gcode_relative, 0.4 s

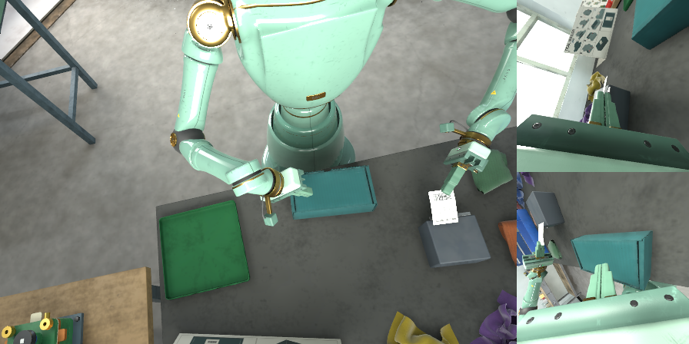R 453 -102 131, 3 63 -77, -5 -77 -63, 0. L 521 240 112, 68 -70 -22, -29 2 -96, 0. Base. Camera 737 -170 941, -42 -5 -91, 18 97 -14

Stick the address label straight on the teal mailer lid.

T1 G91 G1 X0.0 Y0.0 Z0.0 A0.0 B0.0 C0.0 S4.9
T2 G91 G1 X-49.1 Y-77.9 Z16.3 A-0.3 B-1.2 C-1.0 S3.7
